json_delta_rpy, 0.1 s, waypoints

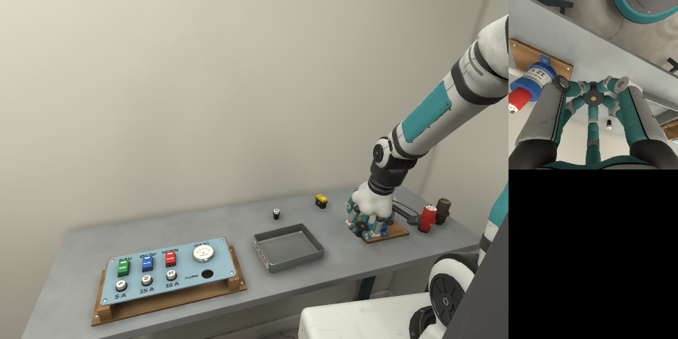R 425 -46 110, 25 -4 -97, 36 93 6, 29, tips 0 -22 145, 22 -7 146, 14 19 146, -13 18 146, -21 -7 146. Base. Camera -136 349 590, 88 -15 -46, -15 -99 2

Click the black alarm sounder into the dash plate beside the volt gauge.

{"arm": {"position": {"x": -9.9, "y": 83.8, "z": 13.0}, "rotation": {"roll": 3.2, "pitch": 2.0, "yaw": 2.5}, "grip": 0.09, "thumb": {"thumb_x": 0.0, "thumb_y": 18.9, "thumb_z": -11.1}, "index": {"index_x": -28.3, "index_y": 9.7, "index_z": -18.3}, "middle": {"middle_x": -16.9, "middle_y": -23.3, "middle_z": -18.3}, "ring": {"ring_x": 17.6, "ring_y": -23.4, "ring_z": -18.3}, "little": {"little_x": 28.1, "little_y": 8.7, "little_z": -19.1}}, "base": {"forward": 0.4, "left": 0.2, "turn_left": 0.0}}
